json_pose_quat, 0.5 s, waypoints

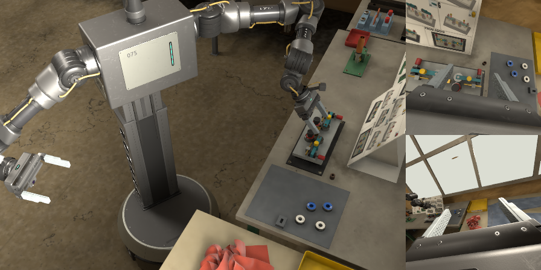R 453 -440 463, 70 71 -7, 71 -70 -5, 110. L 471 505 199, 55 33 -77, 51 -86 0, 89. Camera 1327 -417 1435, -61 30 -73, 49 87 -5
{"right": {"position": [0.453, -0.440, 0.463], "rotation": [0.278, -0.681, -0.266, -0.623], "gripper": 0.110}, "left": {"position": [0.471, 0.505, 0.199], "rotation": [0.090, -0.907, -0.251, -0.327], "gripper": 0.089}}

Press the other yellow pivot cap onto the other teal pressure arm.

{"left": {"position": [0.471, 0.506, 0.198], "rotation": [0.090, -0.907, -0.251, -0.326], "gripper": 0.110}}
